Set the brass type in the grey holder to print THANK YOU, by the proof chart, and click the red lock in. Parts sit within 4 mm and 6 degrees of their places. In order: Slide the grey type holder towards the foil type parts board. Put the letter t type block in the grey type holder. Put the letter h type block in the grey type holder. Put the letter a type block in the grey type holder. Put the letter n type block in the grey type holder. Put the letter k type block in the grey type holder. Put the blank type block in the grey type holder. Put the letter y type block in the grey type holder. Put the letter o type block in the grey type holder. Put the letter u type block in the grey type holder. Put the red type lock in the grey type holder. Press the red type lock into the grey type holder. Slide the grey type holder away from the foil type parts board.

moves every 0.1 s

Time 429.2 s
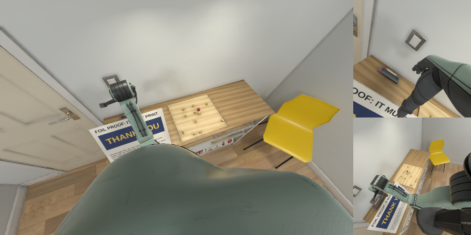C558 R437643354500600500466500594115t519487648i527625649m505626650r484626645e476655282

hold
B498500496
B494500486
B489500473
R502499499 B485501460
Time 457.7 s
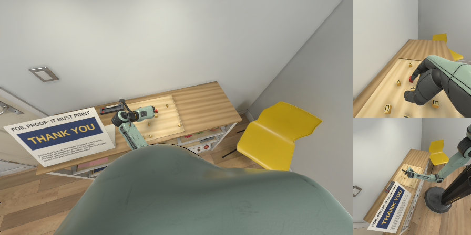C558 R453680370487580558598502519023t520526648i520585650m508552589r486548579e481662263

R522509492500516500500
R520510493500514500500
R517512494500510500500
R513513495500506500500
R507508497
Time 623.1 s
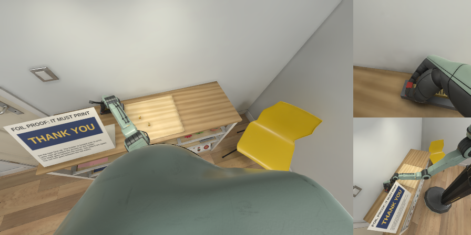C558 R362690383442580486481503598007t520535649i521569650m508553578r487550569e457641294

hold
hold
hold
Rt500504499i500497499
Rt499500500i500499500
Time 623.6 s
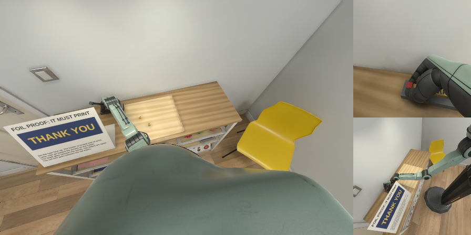C558 R362690383441580487481502598008t520535649i521570650m508553578r487550569e457641293

Rt500499500i500501500
hold
Rt500499500i500501500
Rt500498500
Rt500496500i500503500
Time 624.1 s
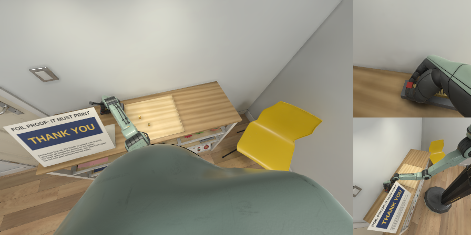C558 R362690383441580487481502598010t520533649i521572651m508553578r487550569e457641293

Rt500495500
hold
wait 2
R500499500i499501500
hold
R500498500t499502500i499502500m500500502r500499503
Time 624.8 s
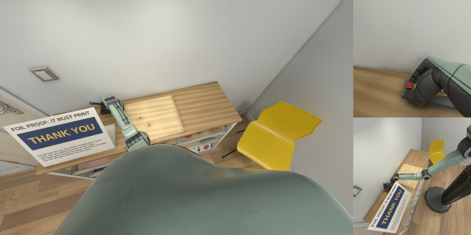C558 R362690383441580487481502598016t520529649i521575650m508553578r487550569e457641293

R500495500t500503500i500503500m500501504r500499506
R500492500t500504500m500500505r500499507
R500491500500498498500t500504500m500501505r500499506
R499491500501495495500m500501504r500499504
R498492501503492492500m500500503
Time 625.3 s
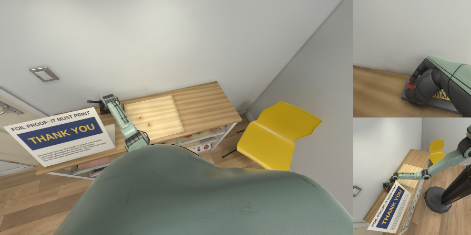C558 R362686383445582486478502598013t520534649i521578650m508554585r487548578e457640294

R498495500504489490500m500500502r500500501
R497496500505487489500m500500502
R498497499505487489500m500500502r500500501
R498497499505488490500
R498497499505490491500m500499501
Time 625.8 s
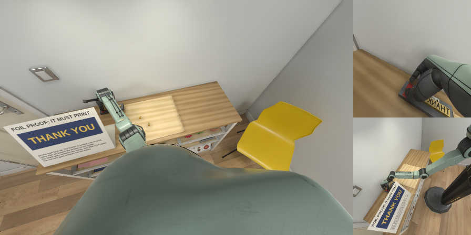C558 R361684383466593484457500590013t520534649i521578650m508553588r487548580e452633299

R499498499505492493500m500499501
R499498499504493495500m500499501
R499500499502496496500
hold
R500500500
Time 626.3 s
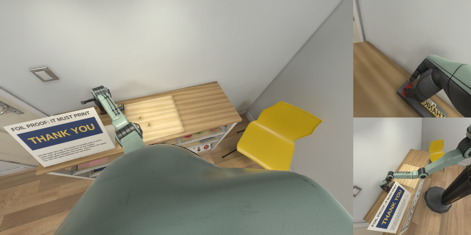C558 R361684382476596486448499585012t520534649i521578650m508552589r487548580e449631300

hold
hold
Rt500503500i500495500
Rt499505500i500494500
Rt500505500i501494500
Rt500505500i501493500
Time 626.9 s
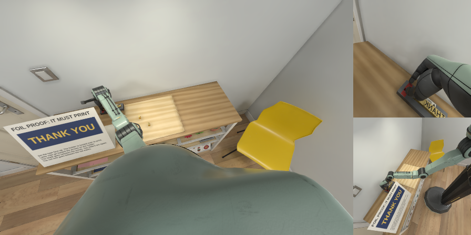C558 R361684382476596486448499585004t520539649i521571651m508552589r487548580e449631300

Rt500504500i501494500
Rt500504500i501493500
Rt500504500i501494500
Rt500505500
R500501500t500505500
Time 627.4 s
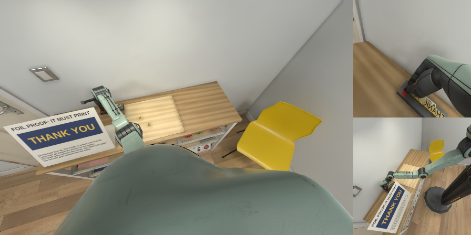C558 R361684382476596486448499585000t520545649i523563650m508552589r487548580e449631300

R500504500t500505500
R500506500t500502499i500498499
R500505500t500504498i500495498m500500498r500500498
R500505500m500500496r500500496
R499507499t500506498i501493498
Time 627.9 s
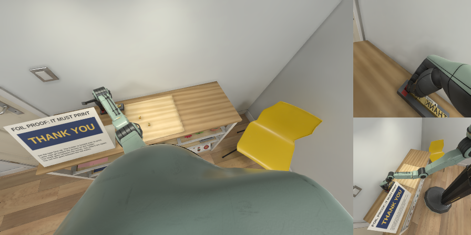C558 R361686383475596487448499585000t519546649i522562650m508552587r487548577e449631301

R499510499t501510497i502491497m500500496r500500496
R499513499t501511497i502490497m500500496r500500497
R499516499t501512496i502490496m500500496r500500497
R499519498t501513496i502489496m500500496r500500497
R499521498t501515496m500500496r500501497
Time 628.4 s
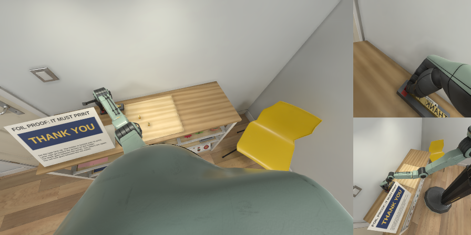C558 R360686384475596487448497585000t521544649i524558649m508553580r487548572e448630302

R499521498499499499500i501490496m500500496r500501497
R498521497t500516495m500501497r500501497
Rr500501498
Rm500501499r499501498
hold
Rr500502499
R499518498t501512496i501494498r500501501
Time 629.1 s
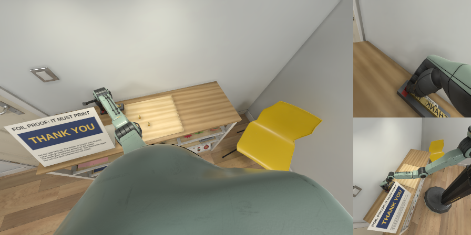C558 R359686384475596487447497585000t520545649i523558649m508554576r486551567e447630302

R499513498t500495499i498512502m500499505r500499505
R500506498t500476500i497529502m500500507r500497509
R501500499t500470500i497535502m500498510r500500508
R501494499i497538500m500499509r500499507
R501487501i499521497m500500503
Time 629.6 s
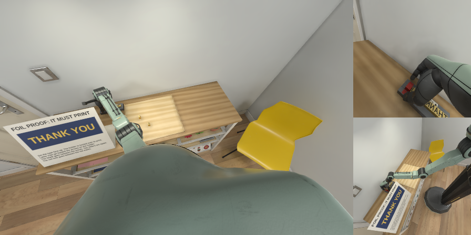C558 R361685382476596486447499585035t519518649i520591651m508552587r486550578e450631300

R505486501500501501500i499507499m500501502
R511491502499503502500
R519497505497505504500
R528500508496507507500i500499500
R537500510496509510500
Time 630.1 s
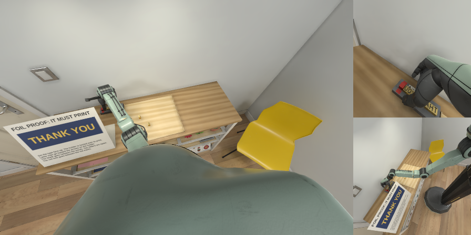C558 R369681384468594485454498589042t520514649i519598650m508553589r486549580e456636299

R544500511496511511500
R545501511496511511500
R540503510496509510500
R533504509497507507500
R525503507499505505500
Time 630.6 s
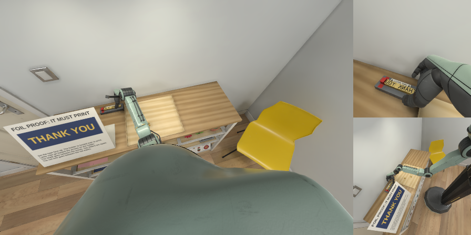C558 R390681390449585487471497596042t520514649i519598650m508553589r486549580e471647294

R516502504
hold
hold
R499501500
hold
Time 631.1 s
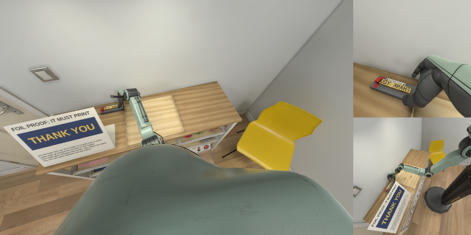C558 R394682391447584488473497596042t520514649i519598650m508553589r486549580e474648293

R500502500
R500508500e500509500
R500517500e500518500
R500523500e500522500
R500523501e500521500
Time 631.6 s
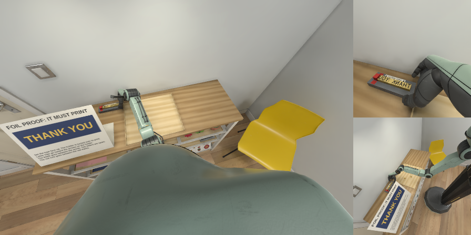C558 R394682391447584488473497596042t520514649i519598650m508553589r486549580e474648293

R500520500e500521500
R500512500e500517500
hold
R500500500
hold
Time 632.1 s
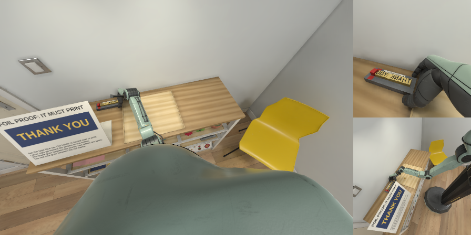C558 R394681391447584488473497596042t520514649i519598650m508553589r486549580e473648293

hold
hold
Rt500503500i500497500
Rt500505500i500495500
Rt500505500i500495500
Rt500504500i500495500
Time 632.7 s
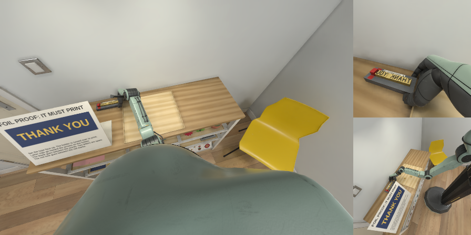C558 R394681391447584488473497596035t520519649i519592650m508553589r486549580e473648293

Rt500504500i500495500
Rt500501500i500498500
Rt501512498i502487498m500500498r500500498
Rt502524495i504476495m500500496r500500496
R499500499t502530493i504470493
R496500498499501501500m500500496r500500497
R490500497t502530493i504469492m500500496r500500497
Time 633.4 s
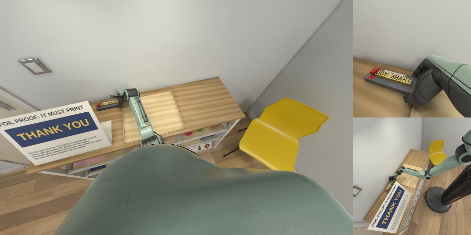C558 R394682391446584488474497597031t518522648i519590650m508553585r486549575e473648293

R483501496m500500496r500500497
R474501494t505530493m500500496r500501497
R465502491t506530493m500500496r500501497
R462502490
R464502490500500502500m500501497r500501497
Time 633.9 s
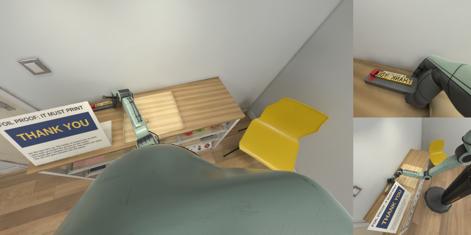C558 R382681389446583487474498597030t515522648i519590650m508553578r486550571e467646294

R465502491499500503500
R466502492499500505500
R466502492499500506500r500501498
R465502492499500506500
R465503492499500506500
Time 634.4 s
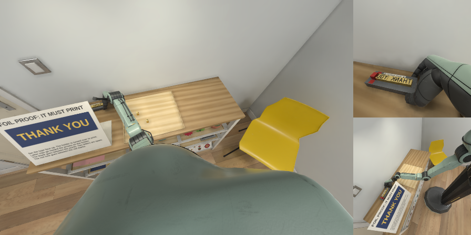C558 R365681385440579484474499596031t514522648i519590650m508554576r486551567e460642295

R465503491499500506500
R465503491499500506500
R464503491499500506500
R466503492499501505500
R469502492499501504500
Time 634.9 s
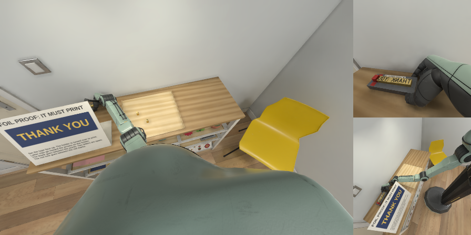C558 R348681382433572481473500596031t514522648i519590650m508554576r486551567e452635298

R474502493t508530493m500500499
R479502494
R485502495
R490502496
hold
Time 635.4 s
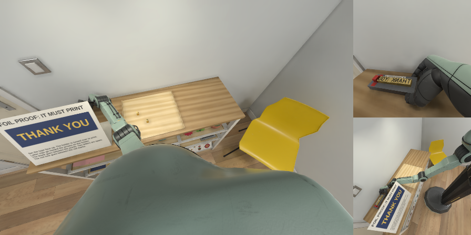C558 R340682380432571481473500596031t515522648i519590650m508554575r486551567e447631299

hold
R496501498
R497501498t505520497i503480496
R499501500t501505500i501495500
R501500500t499500500i500501500
